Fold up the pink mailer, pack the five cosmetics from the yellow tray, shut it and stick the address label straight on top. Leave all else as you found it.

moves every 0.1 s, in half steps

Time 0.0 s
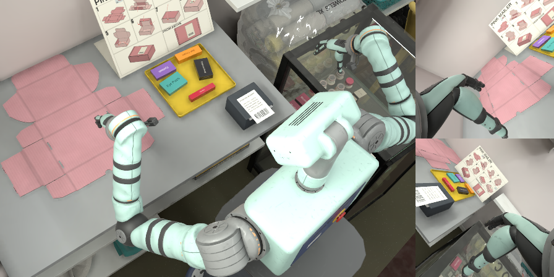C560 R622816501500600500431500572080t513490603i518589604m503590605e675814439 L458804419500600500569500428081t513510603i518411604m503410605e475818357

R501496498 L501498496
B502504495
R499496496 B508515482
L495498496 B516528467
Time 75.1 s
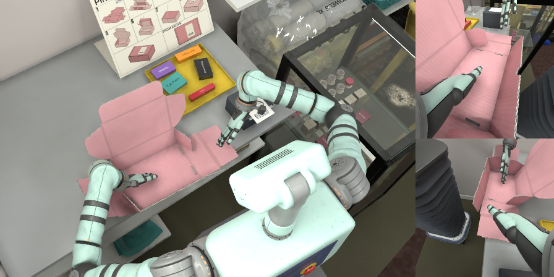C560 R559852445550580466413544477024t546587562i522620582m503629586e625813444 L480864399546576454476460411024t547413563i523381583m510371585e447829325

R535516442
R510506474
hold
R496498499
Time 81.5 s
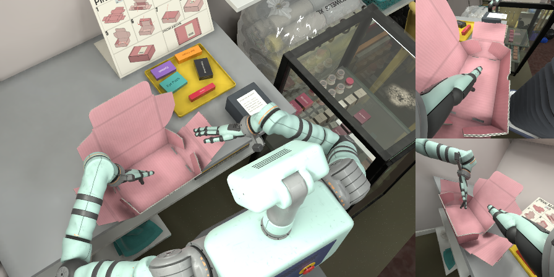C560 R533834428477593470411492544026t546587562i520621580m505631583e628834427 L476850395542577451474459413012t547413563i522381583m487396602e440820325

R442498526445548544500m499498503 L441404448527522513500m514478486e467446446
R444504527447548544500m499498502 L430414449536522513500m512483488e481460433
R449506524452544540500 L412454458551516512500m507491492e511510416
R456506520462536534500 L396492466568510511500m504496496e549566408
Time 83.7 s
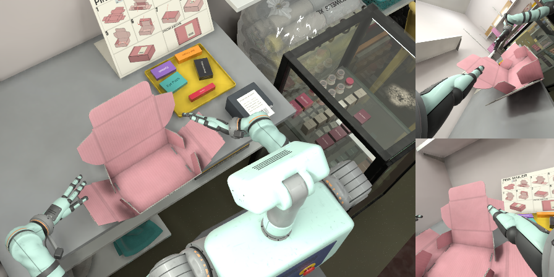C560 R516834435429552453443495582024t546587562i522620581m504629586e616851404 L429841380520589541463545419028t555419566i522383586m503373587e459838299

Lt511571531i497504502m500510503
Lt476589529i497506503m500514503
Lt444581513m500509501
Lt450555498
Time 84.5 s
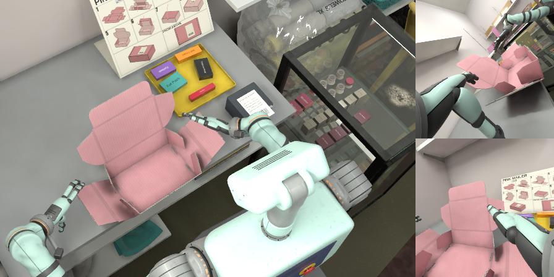C560 R516834435429552453443495582025t548587563i522621581m504629586e616851404 L429841380520589541463545419081t513531590i518390590m503389591e459838299

Rt525460519i498494506m500495503 Lt499501498
Rt513431531i496492507m500487505
Rt479412529i496492506m500487503
Rt445414511m500488501
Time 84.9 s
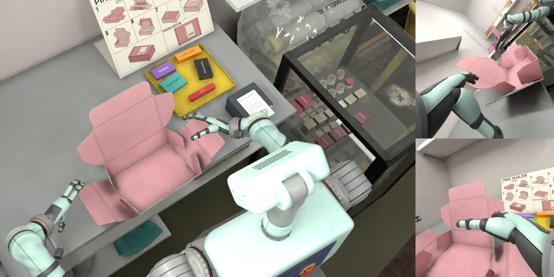C560 R516834435429552453443495582080t558513597i518612589m504615591e616851404 L429841380520589541463545419081t513531589i518390589m503389591e459838299

hold
Rt469469490
Rt488488493i500499500
hold
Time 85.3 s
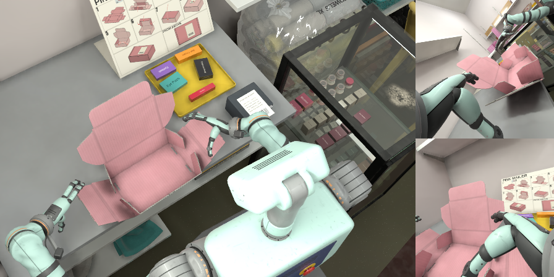C560 R516834435429552453443495582080t516470591i517610590m504611591e616851404 L429841380520589541463545419081t513531589i518390589m503389591e459838299

hold
R498502499t498501500i500499501m500499501 L503502497t500499501i500501501m500501501
R494508500500498500500t499507505i500494506m500493506 L502510494500502500500t500494506i500507506m500507506
R487514502501496498500t499511508i500489509m500489509 L500518492500504500500t500489509i500512509m500512509
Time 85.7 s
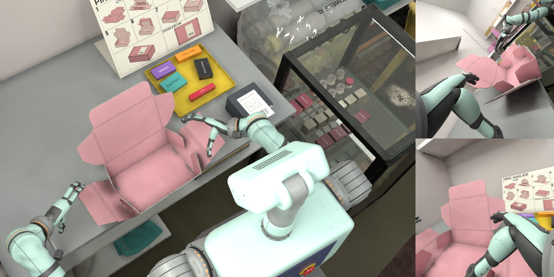C560 R515835435429552453442495581080t513470591i517609591m504609592e615851404 L429843380520589541463545419081t513530590i518391591m503391593e459839299

R482518503503494499500t500509507i500496503m500498501 L501522490499504502500t500489508i500513509m500513509
R480522502503494499500t500498498i500496502m500499501 L499526489497504501500t500492505i500513508m500513508
R480522502501496498500t500498498i500497502m500497502 L500526487497504501500t500495503i500511507m500511506
R482520503501496496500t500498499 L502524488500504500500t500497502i500504503m500505503
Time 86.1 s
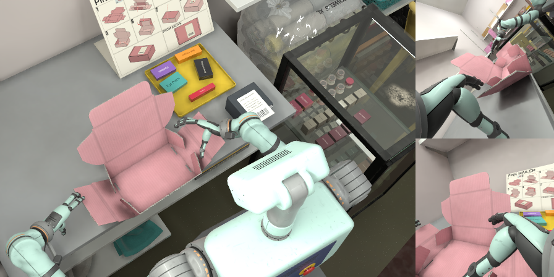C560 R510841435432554450438496579080t513474594i517601597m504603597e612850406 L429850377521590539459544420081t513518599i518407603m504408604e461840298

R482520503503494497500t500501501 L501524490500504500500t500496502i500505502m500504502
R482522503503494499500t500503502 L499526489497504501500t500494503
R483524501501496498500t500503502 L501526490497504501500t500496502i500504502
R490528499501498498500t500506503i500495502m500497501 L511520497t500486503i499509502m500507501
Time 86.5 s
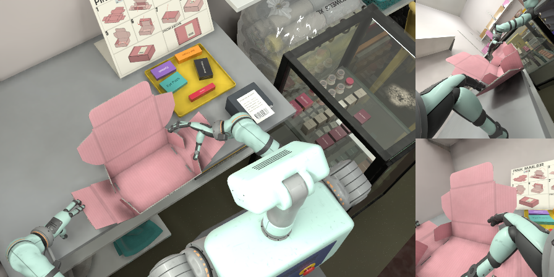C560 R505846436435556448435496576080t513478597i517599599m504600599e609850407 L429856375522590538457544421081t513513602i518414605m504410605e462840298

R498532499t500517507i500487504m500492502 L521512507502502501500t500479503i499515503m500511501e518514510
R502528501t500502501i501500500m499500500 L530500518505502497500t500498501i500497499m500501500e521518515
R502518501i501501500m500499501 L538488526508500494500t500504500i501494498m500499499
R502508501t500497499i500503500m500499502 L536480526513500493500t500510499i501489497m500494499
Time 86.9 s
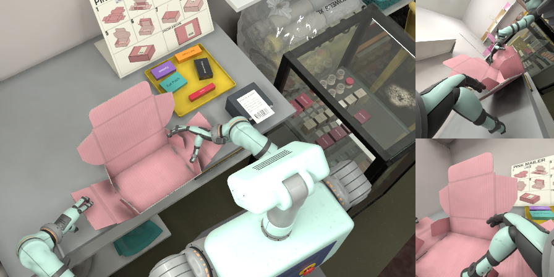C560 R505852436436556448435496576080t513483599i518595600m503597600e609851405 L435856380525587542458549423079t513506604i518416606m504414605e466844300

R504502499502500501500t500503502i500498502m500497503 L530474524515500492500t500503500i500496499m500499500
Rt500507505i500496503m500496503 L530474524515504492500t500502500i500498500m500498500
R503498499t500508504i500493503m500494503 L532476527513508491500
R502500501502498501500t500508503i500493503m500494502 L531480528511514491500
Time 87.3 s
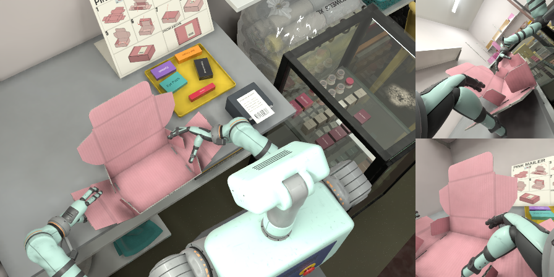C560 R505853436436557448435495576080t513489603i518590604m504592604e610851405 L442851386532581549458559431081t512509604i518413605m504412605e468846303

R502500501i500494502m500495501 L528480530511516493500
R503502499i500498501m500496501 L524484524508514496500
R501502498499500502500t500503501i500496501m500494501 L520488517506510495500
R501502496501498503500t500505500i500493500m500494500 L512492508505506497500
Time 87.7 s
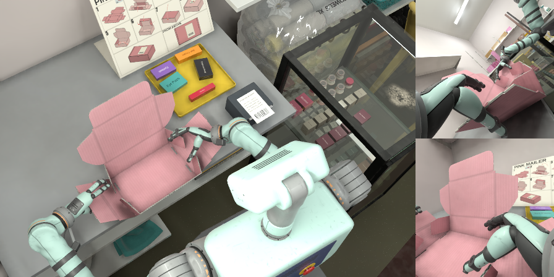C560 R505854436436556448434494575078t513494605i518585605m504585606e610851405 L446848391540577550454564438081t512509604i518413605m504412605e467846307

R501502496t500505500i500494500m500493500
R501502498i500496500
R501502498501500503500t500503500i500496500m500495500
R501502498t500501500i500498500m500499500
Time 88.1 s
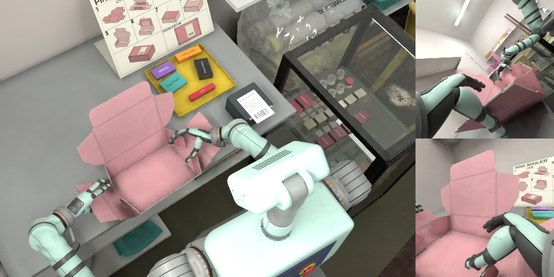C560 R505855436435556448434492575066t513500605i518578605m504579605e610851404 L446848391540576550454564439081t512509604i518413605m504412605e467846308

R501504498502498501500t500510501i500493501m500497500
R501504498t501524499i500485500m500492500
R501502498t502538494i499475498m500487499
R501502498t503539489i499473495m500484498
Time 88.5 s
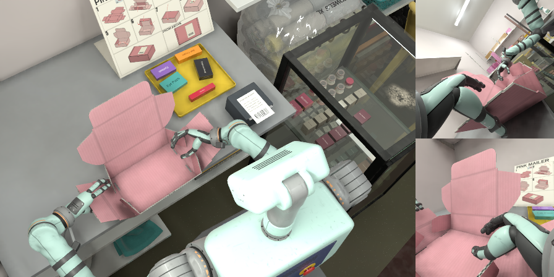C560 R504856435436557448433492574025t514527603i517559605m504570605e610851404 L446848391540576550454564439081t512509604i518413605m504412605e467846308

Rt499484500i500511500m500503500
hold
hold
hold
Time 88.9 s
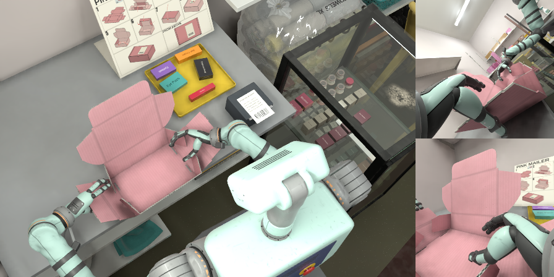C560 R504856435436557448433492574054t513507605i517574606m504574605e610851404 L446848391540576550454564439081t512509604i518413605m504412605e467846308

hold
hold
hold
R508478502e499498502 L493490487491498489500t500497501i500502500m500503500
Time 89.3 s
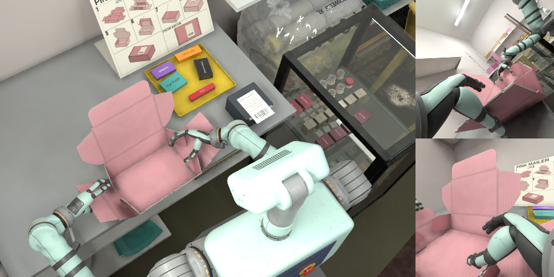C560 R504856435436557448433492574058t513504604i517575606m504575605e610851404 L446848391541576550455564438081t512509604i518413605m504412605e467846308

R515458511t500497500i500503500m500503500e502494513 L485482474480496475500t500494502i500503501
R525444529t500495500i500505500m500505500 L476476463474492463500t500481504i500512503m500507501
R535438549500502500500 L471474453471486453500t500497500i500504500m500504500e474474463
R547444571500506500500 L475484452472474449500t500495501i500503501
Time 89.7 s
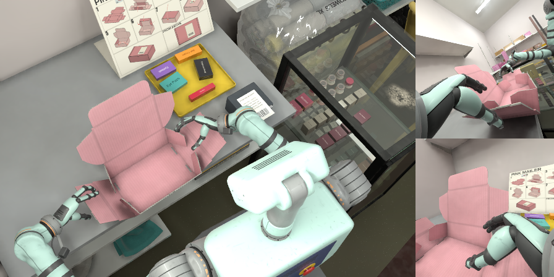C560 R510844444435557449434492575067t513499604i517579606m504579605e612848410 L441843382560570539481560423067t512499606i518422607m504418605e461840301

R556458591500506500500t500497500i500502500m500503500 L484494457477464451500t501486501i499508501m500505500
R554478596504498501500t500495500i500505500m500506500e519466552 L489500461483458453500t500502499i500496498m500501500
R544498593511486504500t500497500i500503500m500503500e504468547 L491504462483454453500t500506499i500493498m500499500
R527528575518476502500t500495499i500505499m500505500e484476537 L494514467483458455500t500499500i500498500m500502500
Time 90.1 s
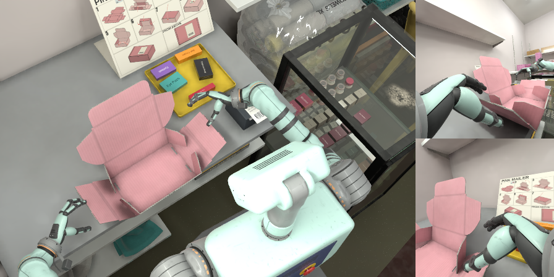C560 R521842465438559449430487570076t513495604i517584606m504584605e616841422 L438844373568552552528546416068t513499606i518418606m504419605e469842289

R507556550523472501500t500497500i500502500 L498526472481464452500t500507498i500496499m500497500
R481570515519478500500t500494498i500506498m500507499 L505542485478474449500i500499499
R463570484512486495500t500495499m500505500 L512552495476484451500t500508498i500498499
R460552473504490495500t500496499 L516544503479494460500
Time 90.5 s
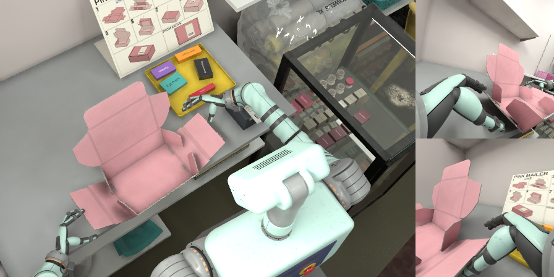C560 R516857466447565446420481556080t513489603i517587605m504590605e608840424 L439853371575535556555516418072t513503605i518420607m503417605e476842282

R468528475499492496500m500501500 L519526508484502472500i500497498
R481512486 L515510507490502486500i500496497
Rt500501500 Li500495497
Li500496496
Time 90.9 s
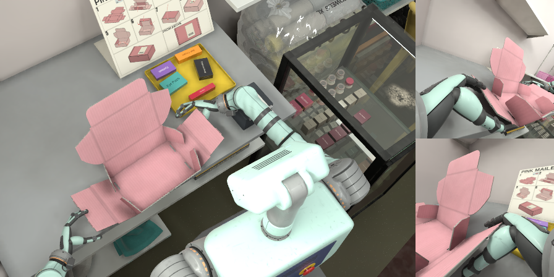C560 R512860464449566444418483554080t513488603i517586605m504590605e604840424 L442856372578531554555506417074t513504605i518417605m503417605e475842282

Li500496497
L503496499500502500500
hold
Li500500501
hold
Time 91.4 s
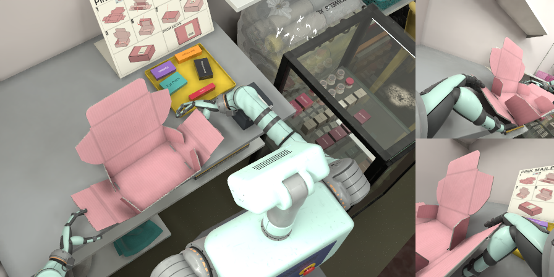C560 R512860464449566444418483555080t512489603i517586605m504590605e604840424 L442856372579531553554506416076t513504605i518415603m503417605e474841282

hold
Li499502501
Li499502501
hold
Li499502501
hold
Li500502501
Li500502501
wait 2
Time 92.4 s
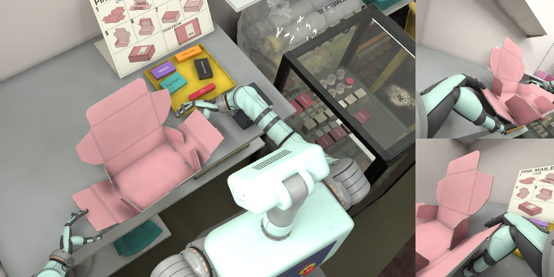C560 R512860464449566444418483555080t512489603i517587605m504590605e604840424 L442856372579531553554506416075t513504605i518417606m503417605e474841282

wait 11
Li499500500
Lm501500499
hold
hold
hold
Li500500499m500499500
hold
Lm500499501
hold
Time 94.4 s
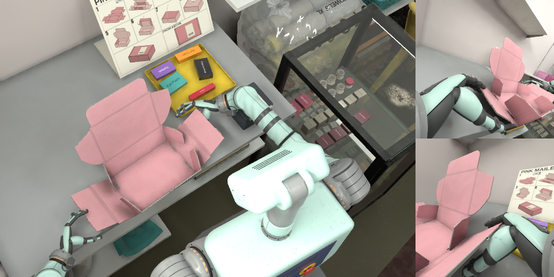C560 R512860464449566444418483555080t512489603i517588605m504590605e604840424 L442856372579531553554506416075t513504605i518417605m503416605e474841282

hold
L502496492498478508500t500503500i500497501m500497501e540510485
L503496484492456512500t500502500m500497500e577514467
L506506481484450510500t500504500i500496500m501495500e578508465
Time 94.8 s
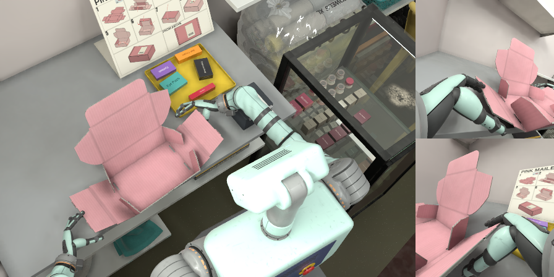C560 R512860464449566444418483555080t512489603i517588605m504590605e604840424 L441856371564538567570505429080t513507604i518414605m503414606e483843278

L508520488480458502500t500499500i500501500m500500499
R501498498 L515522507490494491500t500499500
R495498496498502499500t500501501i500501500m500499501 L520514523503530482500
R480500490496508501500t500495498i500506497m500505498 L516494524510540486500t500497501i500503501m500501500
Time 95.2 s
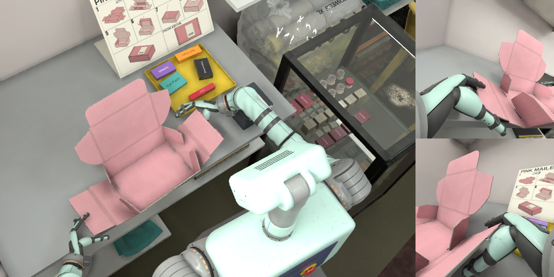C560 R512860463449565444418483555080t512489603i517588604m504590605e604840424 L444860372566537565571497430080t513507604i518415605m503414605e485843277

R469500480491514501500t500498499i500501499m500499500 L513474519513536498500t500491502i499507501m500503500
R468500475489512501500t500496497i500505497m500504497 L514464515513530506500t500494501i499505501
R472500475489504501500t500496497i500505497m500505497 L519460514512522510500t500501500i500499500m500500501
R477498480487492500500 L524460516505510516500t500507498i500494499m501499500
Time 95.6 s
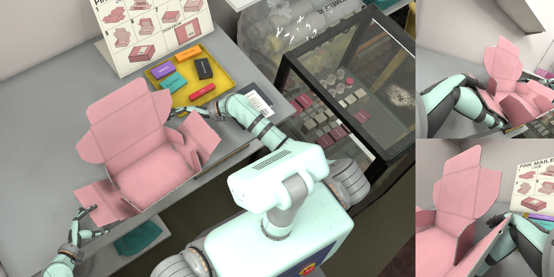C560 R504860458445560442422488561080t513484600i517594601m504595602e601842421 L448853376578535552553507416073t513502606i518418606m501415605e476842281

R483496486485480500500 L530464520500502521500t500508498i500494498m502497500
R486496490488474498500t500495498i500504498m500503498 L533468521497496522500t500510497i499491497m502492499
R486496490490474499500t500495498 L539472523499494523500i498491496m503491498e521510498
R487496488490478499500t500496498 L543476524504492526500i498492496m504491498
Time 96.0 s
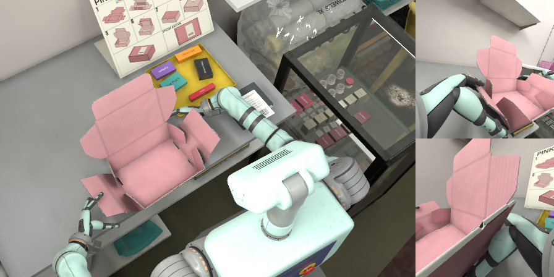C560 R501860456458554427412494547080t511479597i518598599m504599600e593837426 L455847381569549554554515417081t513512603i519407603m501411604e478842280

R489496488490480499500t501497498i500502498m500502498 L547478525506492527500t500499500i497499499m504495500
R490496491492482500500t500498498m500502499 L549488526509496524500t500504498i497493496m505490497
R492498491494486498500t502500500i500500499m500501500 L547500525514500521500t500502499i497496497m505492498
R494498492496488499500 L546506527515502519500t500509495i497491492m506486492
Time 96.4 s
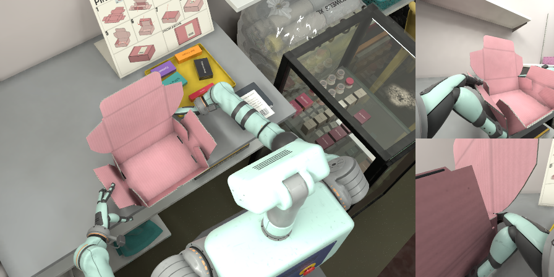C560 R499860453468550419406497535080t511476596i518599598m504600599e585831429 L464846387557557560552531421081t513514602i519402600m501407603e488847282

R494498492496490499500t503502502i500500501 L544510526514504517500t500511494i497487488m507483489
R496496492498494499500t503502501 L539516523513500512500i497488487m507482488e555522525
R497496495501496498500t504503501 L532518518512496510500t498505496i496493490m508487490
Rt503503501 L527516515508496507500t500502498i495499496m509491494
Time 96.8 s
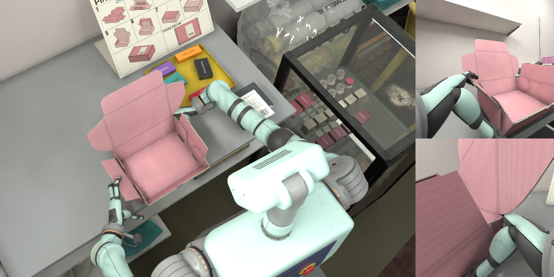C560 R498860453473549417405498530080t513478597i518600598m504600600e582828431 L470850392551557565550542424081t512524596i520389587m501393593e499851287

R501496496t504503501 L521512513507496504500i495503502e525502506
Rt502503501 L513506506i495505505m508496499
Rt503503501 L506504502i495507507m508497500
Li495508507m507498500
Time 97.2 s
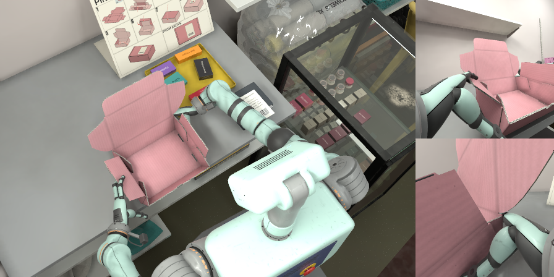C560 R498860452473549417404498530080t513479597i517600598m504600600e582828431 L473851393548556568551545427081t513525595i518389588m504392594e503851287

L504502501500502500500i495510508m507499500
Li496511509m507500500
Rt503502502 Li496511509m507500501
Li496511509m506500501
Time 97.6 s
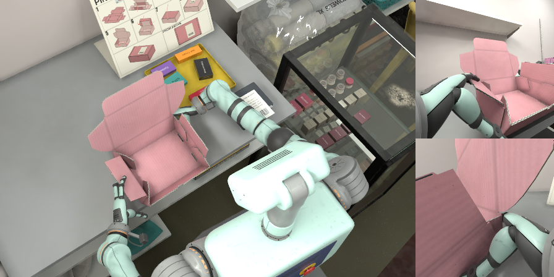C560 R498860452474549417404498529080t514479597i517600598m504600600e581828431 L473851393548556568551545427081t513524595i518393593m504395597e503851287

Rt503502501 Li496512508m506499500
L504502501i496512507m506499499
hold
Rt503503501 Li496510505
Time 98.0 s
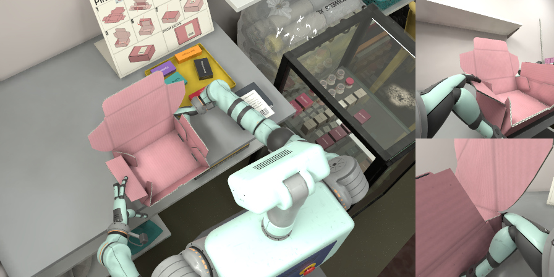C560 R498860452474549417404498529080t515479597i517600598m504600600e581828431 L473851393548556568551545427081t513524595i518397596m504398598e503851287

Rt502503502 Lm506497498
Li495509504
Lm506496497
R500498500t500498500i500504497m500504497 L501502498498502499500t500501499i495507502m506495496
R501498503501500498500t501497499 L495502494497502495500i495506502m505494496
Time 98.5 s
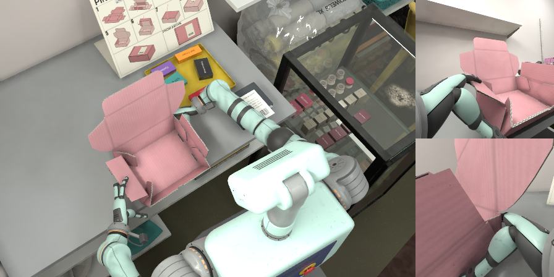C560 R498860453474549417404498529080t515478597i518600598m504601599e581827431 L473851393548556568551545427081t513525595i518399597m504398597e503851287

R502500507503500499500 L490500491494502492500
R503502511504500499500t503498499 L486498485491500489500i495505502m505494496
R504502514505498497500t499499499 L480498483490500484500t500496503i498501500m501502502
R506500514505498497500t501499498i500500499 L476498482489500482500i499500500m500504503
